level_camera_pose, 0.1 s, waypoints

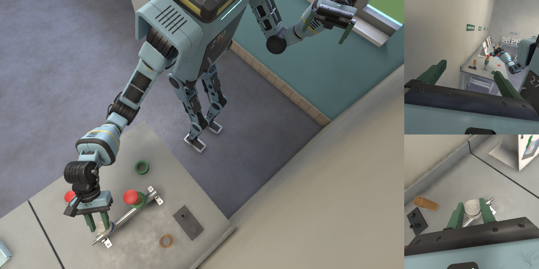R -332 790 6, 11 69 -72, -99 0 -14, 35. L 404 509 588, -55 7 -84, -83 9 55, 110. Base. Camera 941, 1 92 40, 100 -1 0
R417697252511569428401500486035 L601627397445507416417509555110 B500500500

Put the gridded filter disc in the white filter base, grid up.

R417701251512569429401501485033
